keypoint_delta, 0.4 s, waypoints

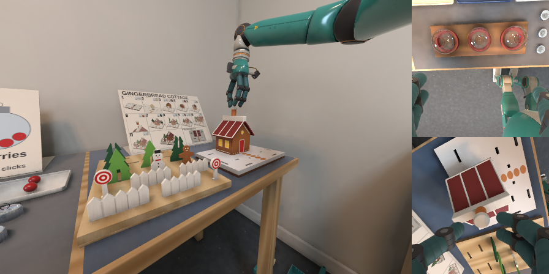R 105 -36 527, -14 99 -7, 29 -2 -96, 39, tips 0 -29 145, 12 28 146, -12 27 146. L -416 -129 -56, 0 100 0, 83 0 56, 126, tips 0 75 145, 12 -74 147, -12 -74 147. Base. Head -34 10. Camera 168, 0 18 98, 100 0 0

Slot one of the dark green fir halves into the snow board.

R493491497504500484495500516t500511500i500489500m500489500 B500500500 E499501
